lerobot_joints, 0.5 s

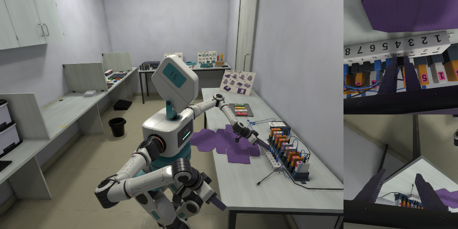R joints 112 86 -87 109 -63 82 152, 427 -329 212, 33 47 -82, -82 57 0, 70. L joints 105 69 -123 118 -153 65 -84, 568 410 55, 74 32 -59, -40 92 0, 15. Torso joints 242. Base. Camera 588 -924 860, -45 79 -40, 88 48 -6
{"right_j1.pos": 111.8, "right_j2.pos": 86.4, "right_j3.pos": -86.5, "right_j4.pos": 109.2, "right_j5.pos": -62.7, "right_j6.pos": 82.4, "right_j7.pos": 152.0, "right_grip.pos": 55, "left_j1.pos": 105.2, "left_j2.pos": 69.0, "left_j3.pos": -123.5, "left_j4.pos": 118.4, "left_j5.pos": -152.9, "left_j6.pos": 64.6, "left_j7.pos": -83.5, "left_grip.pos": 11, "t1.pos": 241.8, "forward.pos": 0.0, "left.pos": 0.0, "turn_left.pos": 0.0}

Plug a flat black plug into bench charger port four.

{"right_j1.pos": 111.8, "right_j2.pos": 86.4, "right_j3.pos": -86.5, "right_j4.pos": 109.2, "right_j5.pos": -62.7, "right_j6.pos": 82.4, "right_j7.pos": 151.9, "right_grip.pos": 55, "left_j1.pos": 105.4, "left_j2.pos": 69.2, "left_j3.pos": -123.2, "left_j4.pos": 118.4, "left_j5.pos": -152.6, "left_j6.pos": 64.4, "left_j7.pos": -83.8, "left_grip.pos": 23, "t1.pos": 242.2, "forward.pos": -0.1, "left.pos": 0.0, "turn_left.pos": 0.0}
